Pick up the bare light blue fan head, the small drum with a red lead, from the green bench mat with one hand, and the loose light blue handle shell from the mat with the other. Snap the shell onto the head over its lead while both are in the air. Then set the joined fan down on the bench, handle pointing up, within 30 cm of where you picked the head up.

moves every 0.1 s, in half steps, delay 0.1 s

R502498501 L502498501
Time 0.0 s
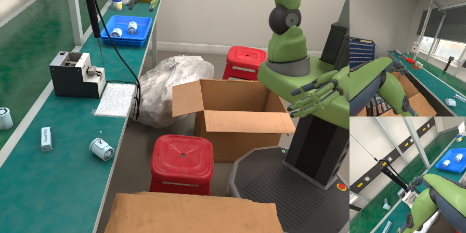C537 R475594533437550440440518578118t515472641i523610644m506610644e599513580 L579608411424564514535522591118t515527641i523390644m506390644e698514433

R502502501 L502502501
R502512501e500514500 L502512501e500514500
R502528501e500530500 L502528501e500530500
R502544501e500546500 L502546501e500546500
R502556501e496552500 L502558501e495554497
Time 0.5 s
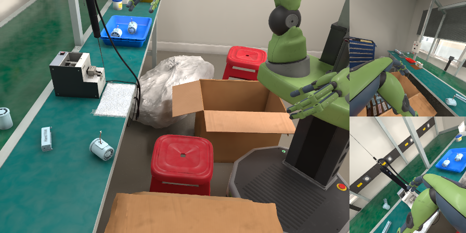C537 R475596533437550440440518578118t515472641i523610644m506610644e599514580 L579610411424564514535522591118t515527641i523390644m506390644e698515432

R502562501e494554499 L502562501e491554495
R503560499e496554500 L502558501e493554496
R502554501e498552499 L503552499e498552499
R502548501e500552500 L503550499e500552500
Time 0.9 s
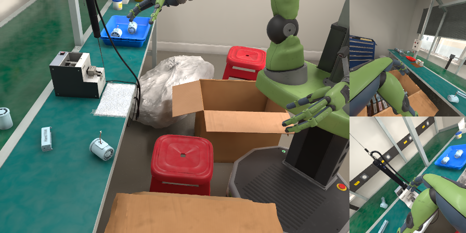C537 R475606533437550440440518578118t515472641i523610644m506610644e598523580 L579621411424564514535522591118t515527641i523390644m506390644e697525432

R504548502e502552501 L503550499e500552500
R502548501e502552501 L502550501e500552500
R502550501e500552500 L502552501e500552500
R502552501e500552500 L502552501e500552500
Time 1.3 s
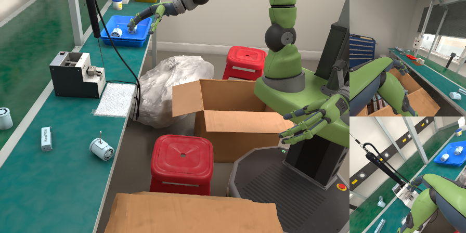C537 R475615533437550440440518578118t515472641i523610644m506610644e598532580 L579629411424564514535522591118t515527641i523390644m506390644e697533432

R502552501e500554500 L502552501e500552500
R502550501e502554501 L502550501e502552501
R502544501e504552500 L502544501e507552504
R503534499e511550501 L502534501e512550506
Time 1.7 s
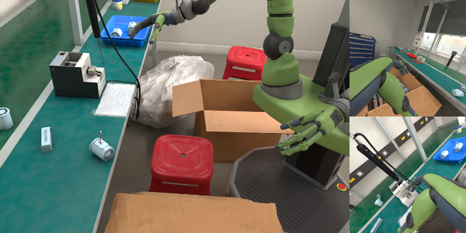C537 R475624533437550440440518578118t515472641i523610644m506610644e598541580 L579638411424564514535522591118t515527641i523390644m506390644e697542432

L502520501e512532506
R502506501
R502500501
hold
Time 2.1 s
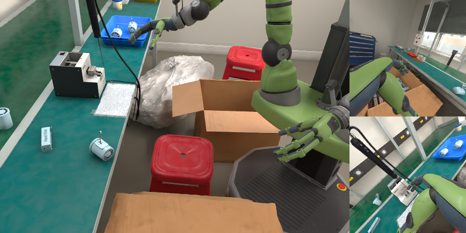C537 R475628532437550440440518578118t515472641i523610644m506610644e599548580 L579643411424564514535522591118t515527641i523390644m506390644e699549433

L502500501
hold
hold
R499500493506496505500
R494500481513490509500
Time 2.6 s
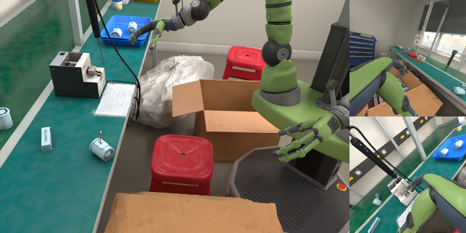C537 R475629533437550440440518578118t515472641i523610644m506610644e599548580 L579643411424564514535522591118t515527641i523390644m506390644e698549433

R488502467521482515500
R482502460528478519500
R482504455531476523500
R482504452533476523500
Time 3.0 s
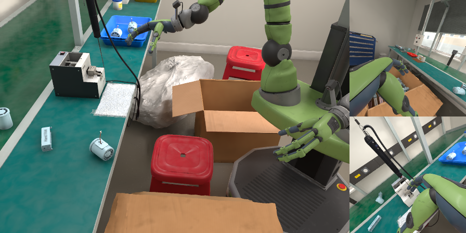C537 R473629528439552441433505574118t515472641i523610644m506610644e595548580 L579643411424564514535522591118t515527641i523390644m506390644e699549433

R482504452533474523500
R482504452533474523500
R481504454533474523500
R481504454533474523500
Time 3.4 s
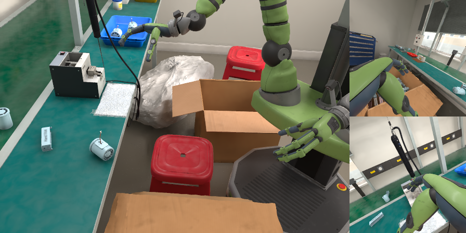C537 R470631520440556443424482562118t515472641i523610644m506610644e587549578 L579643411424564514535522591118t515527641i523390644m506390644e698549433

R478506455533474523500
R478508455533476523500
R477508457533476523500
R477510457533474523500
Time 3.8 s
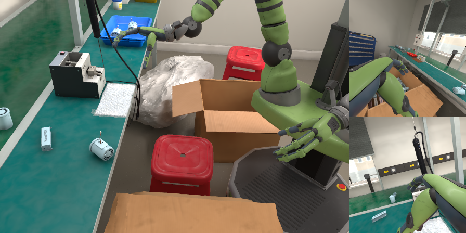C537 R466632513441559445419461544118t515472641i523610644m506610644e580551575 L579643411424564514535522591118t515527641i523390644m506390644e698549433

R476510459533474523500
R475512460533474523500
R475510460531474523500
R475512460531474523500
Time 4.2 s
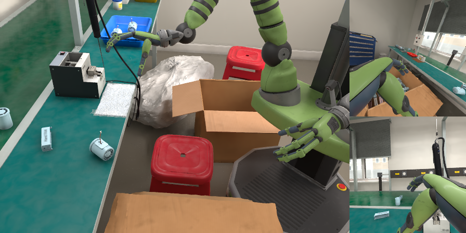C537 R462634505441562448421443523118t515472641i523610644m506610644e572554573 L579643411424564514535522591118t515527641i523390644m506390644e698549433

R474512462533474523500
R474514462533476523500
R472516463533476523500
R471518465533474523500
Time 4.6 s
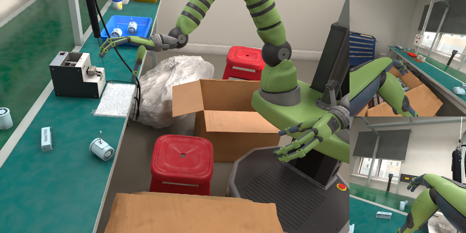C537 R457637499440564452428431498118t515472641i523610644m506610644e565557570 L579643411424564514535522591118t515527641i523390644m506390644e699549433

R467520468533474523500
R466520469534474522500
R466522469534474522500
R467522472533474523500
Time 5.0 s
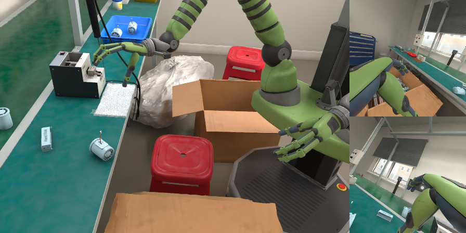C537 R451641493438565456440425474118t515472641i523610644m506610644e557562567 L579643411424564514535522591118t515527641i523390644m506390644e699549433

R467524472533474523500
R467524472531476523500
R465522471533476523500
R464524473533474523500
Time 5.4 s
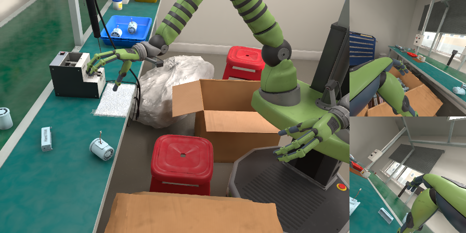C537 R445645488436565459456425451118t515472641i523610644m506610644e551566565 L579643411424564514535522591118t515527641i523390644m506390644e699549433

R463526475534474522500
R463528477534474522500
R460528477533476523500
R460530477533474523500
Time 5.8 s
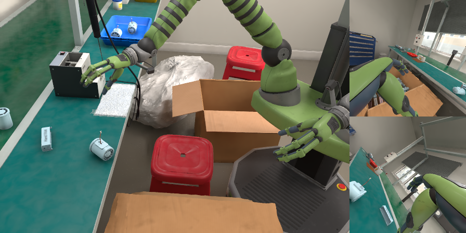C537 R438650484433564462474432431118t515472641i523610644m506610644e544572562 L579643411424564514535522591118t515527641i523390644m506390644e699549433

R460530477533474523500
R459530479534474522500
R460530477534476522500
R460532477533476523500
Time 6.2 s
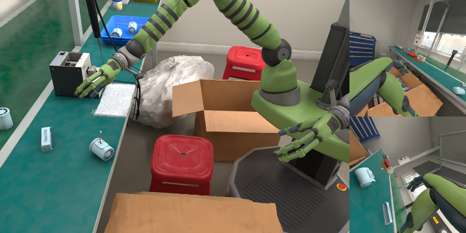C537 R431655480430562464494446416118t515472641i523610644m506610644e538579558 L579643411424564514535522591118t515527641i523390644m506390644e699549433

R461532471533474523500
R460534468533474523500
R460534464534474522500
R459538461534476522500
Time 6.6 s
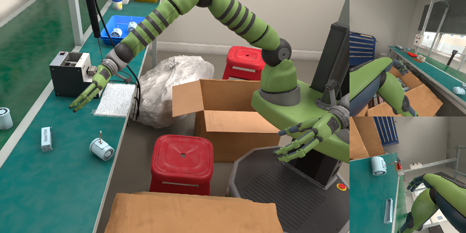C537 R423661475427560466514464408118t515472641i523610644m506610644e532586552 L579643411424564514535522591118t515527641i523390644m506390644e699549433

R459538457533476523500
R458540454533476523500
R464536457529478522500
R468530461527480518500
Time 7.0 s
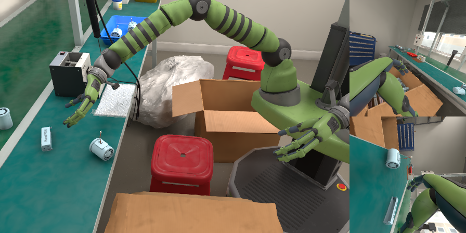C537 R416668469425557466531485406118t515472641i523610644m506610644e527596543 L579643411424564514535522591118t515527641i523390644m506390644e699549433

R481518475517488511500
R491508487510492507500
hold
hold
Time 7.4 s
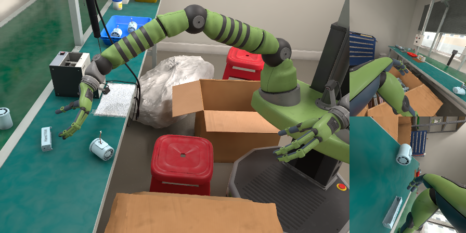C537 R411672463423555466540500408118t515472641i523610644m506610644e524604535 L579643411424564514535522591118t515527641i523390644m506390644e699549433

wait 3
R502496501
R502494501
hold
hold
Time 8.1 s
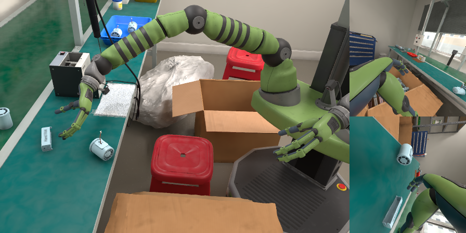C537 R411672463423554466541500409118t515472641i523610644m506610644e524604535 L579643411424564514535522591118t515527641i523390644m506390644e699549433

hold
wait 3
R486516493t500501500
R469536486498502499500t500509503i500494501m500497500
R455554479t500501501i500498500m500498500
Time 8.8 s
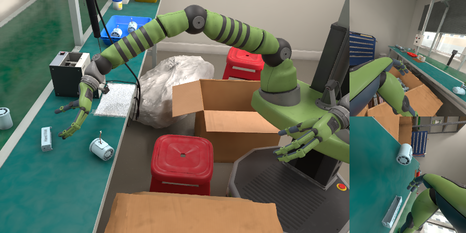C537 R411672463423554466541500409118t515473641i523610644m506610644e524605535 L579643411424564514535522591118t515527641i523390644m506390644e699549433

R452554480t500500501i500498500m500497500
R459546484t500498500
R469536486
R482520491
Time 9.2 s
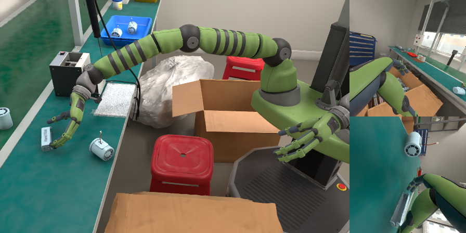C537 R403682460424555466540499408117t515475642i523607644m506607644e520623529 L579643411424564514535522591118t515527641i523390644m506390644e699549433

hold
hold
hold
Rt500502501i501498500m500497500
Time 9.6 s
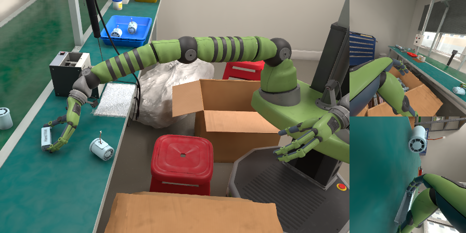C537 R400684459423555466540499408116t515476642i522607644m506607644e519631528 L579643411424564514535522591118t515527641i523390644m506390644e699549433

Rt500508501i501492500m500492500
Rt500509503i501488500m500488500
R502500501t500510499i501488500m500488500
Rt500508499i501494500m500495500
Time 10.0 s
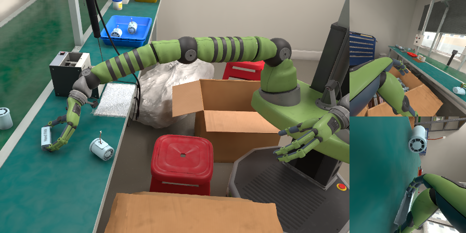C537 R400684458423554466540499408099t515484645i522599644m506597644e519631528 L579643411424564514535522591118t515527641i523390644m506390644e699549433

Rt500497500i501494500m500501500
Rt500497501i501498501m500499500
Rt500515502i500491501m500495500
Rt501531502i500482500m500490499
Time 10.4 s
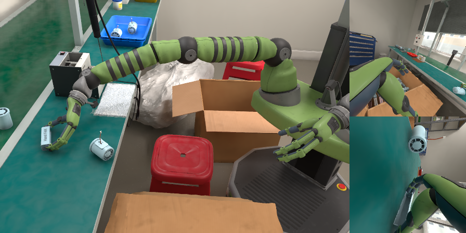C537 R400684458423554466540499408098t515484644i522597644m506596644e519631528 L579643411424564514535522591118t515527641i523390644m506390644e699549433

Rt501537500i499474498m500486498
Rm500485498
hold
hold
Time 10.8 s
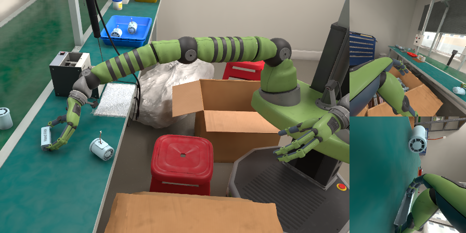C537 R400684458423554466540499408091t515489644i522596644m506595644e519631528 L579643411424564514535522591118t515527641i523390644m506390644e699549433

R508470502 L488494501504508505500t500495502i500505500m500506500
R517438502 L471488503507518508500t500490502i500511500m500511500
R536400500500498496500 L453484503511528514500t500489501i500512500m500512500
R558388500499494488500 L444480505514534516500t500492503i500512500m500512500
R582394501498490477500e532376521 L438480502515536519500t500489500i500512500m500512500
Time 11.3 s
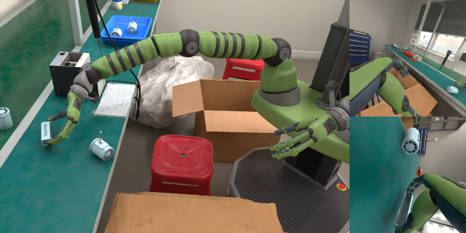C537 R402677458423555466540499408091t514489644i522595644m507595643e520622528 L575642412423560522542521588102t515518643i523400644m506400644e697549431

R602410502496486469500 L436480503518538518500t500486501i500512500m500512500
R615424503495482462500 L435482505518538518500i500512500m500512500
R623434502492480458500 L432482506518538518500t500496500i500512500m500512500
R623438500493478456500 L431482508517538520500i500505500m500505500
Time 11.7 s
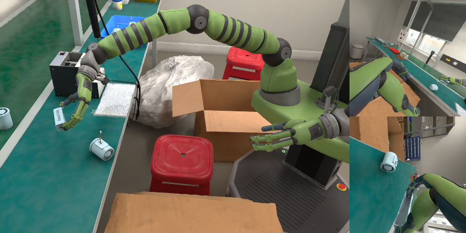C537 R418661458435564460545490411091t514488644i522595644m507595643e526601533 L564638414425549544558518579074t515506647i523416644m506416644e688552423

R623442500493478456500t504536501m499487499 L431480508517538520500t500496499i500505500m500505500
R623442500493478456500 L431480508517540520500t500495500
R623444500493478456500 L429480507517540520500t500490501i500503500m500503500
R623442500494478454500 L429480507517538520500t500494501i500505499m500503499
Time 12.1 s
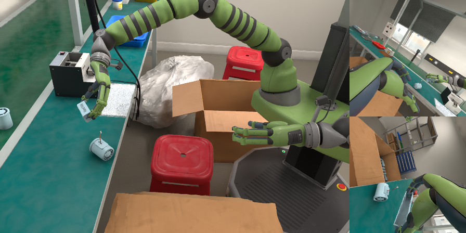C537 R440652458458576450552475418091t515488643i522594644m506594643e532588536 L552634416433536565573517566062t515501645i523424644m506424644e678559413

R624444498494478454500 L428480508517538520500t500499500i500501500m500501500
R623444500494478454500 L429480507517538520500t500498500i500499500
R623446500491478455500 L428480508517538520500t500489502i499505499m500503500
R622446499491478455500 L428482508520538519500t500498500i500499500m500499500
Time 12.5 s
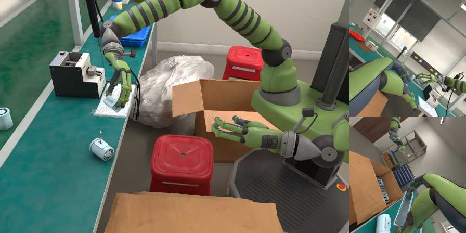C537 R462643457484581444552458426091t515488643i522594644m506594644e538580540 L540630418447522582585521549054t515496646i523427644m506426644e665570403

R622446499491478455500 L427482512520538519500t500501499
R623446497493478456500 L425480516518538518500m500498500
R623448497493478456500 L426480523517536520500t500501500
R623448497493478456500 L429482547516532517500
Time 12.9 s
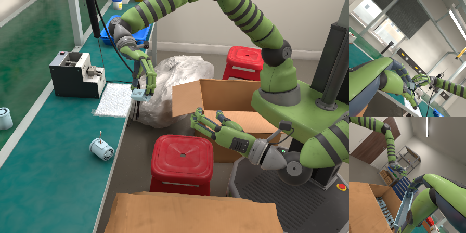C537 R484634457512579439548442434091t515488643i522594644m506594644e542574543 L529627421466508594591526531051t515492646i523426644m506425644e649584397

R620450498493478456500 L436484573513526514500
R609454497493480461500 L455486589509518509500
R593462498494484468500 L472490587
R562476498497490479500 L490496560
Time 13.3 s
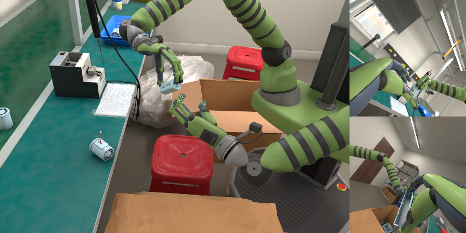C537 R505625456538570439540429442091t515488643i522594644m506594644e547569546 L518623431482498598593532517052t515493646i523426644m506425644e635596399

R532486498
hold
hold
hold
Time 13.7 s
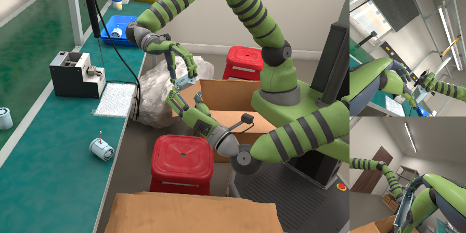C537 R513622456547565440535424445091t515488643i522594644m506594644e548568546 L517623438484497599593532516052t515493646i523426644m506425644e633595401

hold
hold
L504496500
R503500499
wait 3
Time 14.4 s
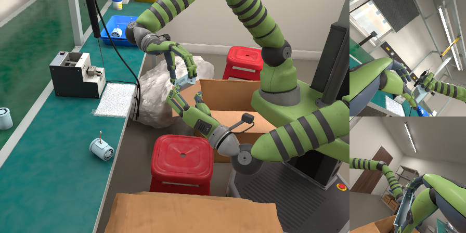C537 R513622456547565440535424445091t515488643i522594644m506594644e548568546 L517623438483497599593532517052t515493646i523426644m506425644e633595401

L499498524502500501500t500497500i500502500m500503500
L494500546504500502500t500495500i500505500m500505500
L489500566505500503500t500497501i500502500m500501500
L490502564504500505500t500486501i499509498m500504499
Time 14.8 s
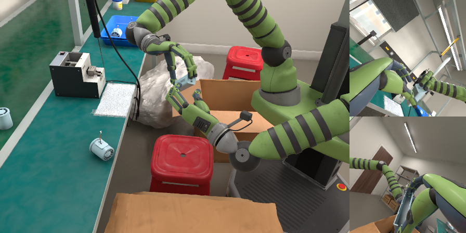C537 R513622456547565440535424445091t515488643i522594644m506594644e548568546 L516623443484496599593532517044t515489646i523429644m506429644e633594402

L492502556t500496501i500502500m500501500
L495500545503500504500t500489501i500506499m500504499
R504498500 L496498529t500506499i501497501m500500501
Lt500507499
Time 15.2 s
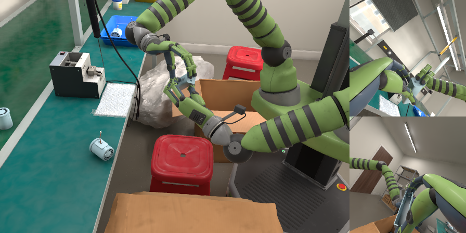C537 R513622456547565440535424445091t515488643i522594644m506594643e548568546 L514623451483494598592534518033t514482647i523435643m506432643e630595404

Lt501508498
hold
hold
Li500502500m500503500
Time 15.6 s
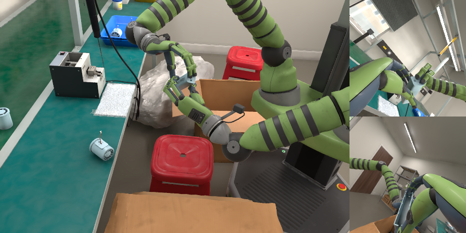C537 R513622456547565440535424445091t516488643i522594644m506594643e548568546 L514623453483493598592534518044t514490646i523431644m506431644e630595404

Lt501500500i500508500m500509500
Li500512500m500513500
Lt501499500i500508500m500507500
Rt502537502i500478498 Lt501489501i499501498m500499498
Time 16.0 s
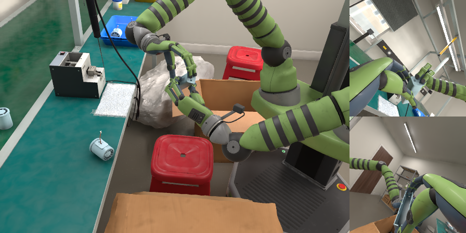C537 R513622456547565440535424445091t516488643i522594644m506594643e548568546 L514623453483493598592534518035t514491646i524440644m506440645e630595404

Lt502474501i498507495m500502496
Lt502462500i497515493m500507495
Li497517493m500510495
Lt504472499i497518493m499512495
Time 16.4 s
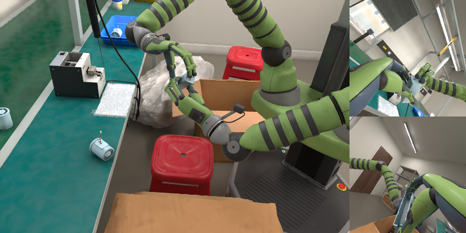C537 R513622456546565440535424445091t515488643i523594644m506594643e548568546 L514623453483493598592534518026t512479648i523438643m506437643e630595404

Lt505475498i498519492
hold
hold
Rt501519503i500489500m500494500
Rt500501500i500500501m500499500
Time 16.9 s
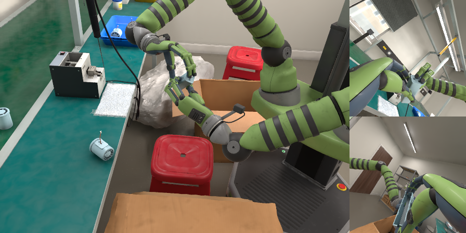C537 R513622456546565440534424445091t515488643i523594643m506594643e548568547 L514623453483493598592534518024t512477648i523438643m506437644e630595404

Rt500500498i500501500m500501500
Rt501503501i500498500m500499500
Rt501503502i500499500m500501500
Rt501502500i500501500m500502500
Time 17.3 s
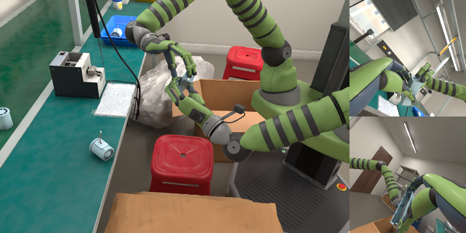C537 R512622456546565440535424445101t514481643i523598643m506596643e548568546 L514623453483493598592534518023t514478648i523439643m505439643e630595404

Rt501493498i500509500m500509500 Lt503479499i497516493m500509496
Rt501493499 Lt502487499i498512495m500507497
Rt501496500i500505500m500506500
Rt500499500 Lm500506497
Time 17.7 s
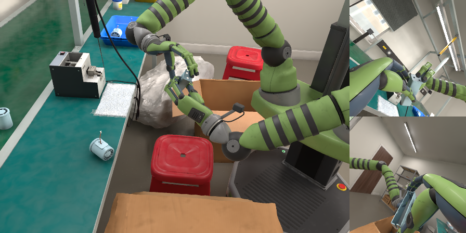C537 R513622456547565440535424445111t515478642i523605644m506604643e548568546 L514623453484493598592534518024t515478648i522438643m505439643e630595404

Lt500487500
hold
R495488511
R482468527
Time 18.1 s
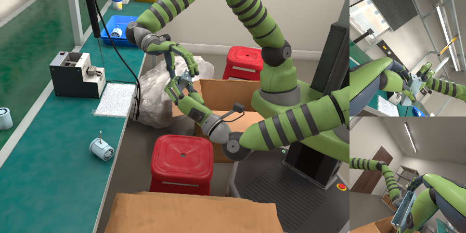C537 R513622456547565440535424445113t515477642i523606644m506605643e548568546 L514623453483493598592534518025t515478648i523438643m505438643e630595404

R460458543504504497500
R438464547510512494500
R426486536518520487500
R423512519524526483500
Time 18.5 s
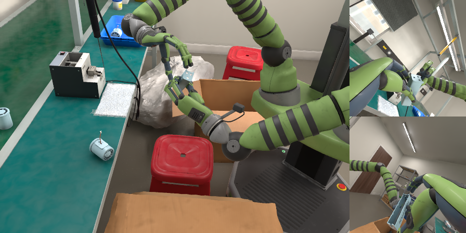C537 R507617461546566441533425442114t515477642i523606644m506605643e548568548 L514623453483493598592534518025t515478648i523438643m505438643e630595404

R428532506525530481500
R432544497527532482500
R435546496527534482500
R436548494528534481500 Lt499488500m500506498
